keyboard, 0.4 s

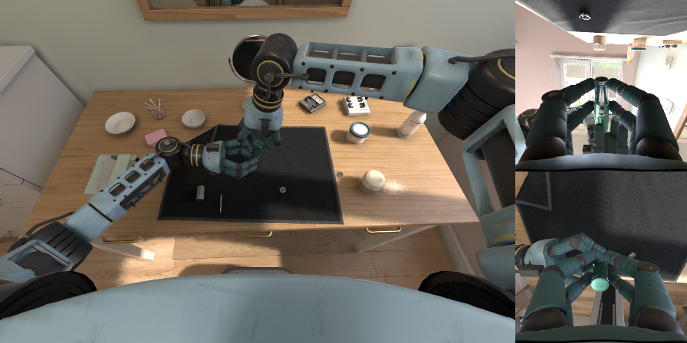R 0 432 332, -14 99 0, 99 14 -1, 8, tips 19 -15 129, 19 10 128, -19 15 130, -19 -18 131. L -12 485 314, 99 10 -2, 2 4 100, 14, tips 19 16 130, 19 -14 130, -19 -16 130, -19 17 130. Base. Head 0 60. Camera 617, 0 87 49, 100 0 0

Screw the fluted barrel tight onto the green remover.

R> d12 f2 s8 k6 e45 x8 thumb 0 1 0 middle 0 -2 -1 ring 0 3 -1 L> x14 middle -1 -1 0
